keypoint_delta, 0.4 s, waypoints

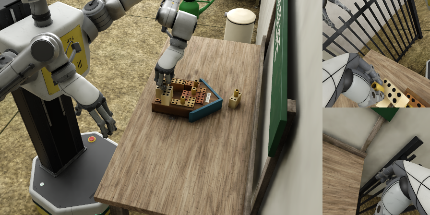R -190 683 656, 0 100 0, 82 0 -58, 104, tips 9 -10 133, 25 112 135, 7 113 135, -11 113 131. L 8 826 979, 1 100 -2, 56 1 83, 11, tips 16 -37 134, 25 -65 136, 7 -65 135, -11 -40 67. Camera 994, 0 70 72, 100 1 0

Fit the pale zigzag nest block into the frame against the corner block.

R500500501500499499500499499 L544506585494500492507500510t501491498i499504498m500504499r500499499
